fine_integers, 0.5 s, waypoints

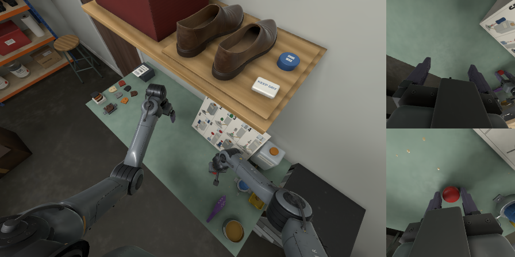R 425 -40 -5, 0 0 -100, 34 -94 0, 49. L 553 325 208, 0 0 -100, 0 -100 0, 94. Base. Camera 217 23 935, 40 16 -90, 37 -93 0
42529,-3978,-520,30924,5421,4,4908,55276,32544,20824,-31414,-1,-1,9400,0,0,0

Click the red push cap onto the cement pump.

42545,-4029,566,30922,5409,21,2908,55275,32538,20826,-31415,0,-1,9400,-2,-22,-1
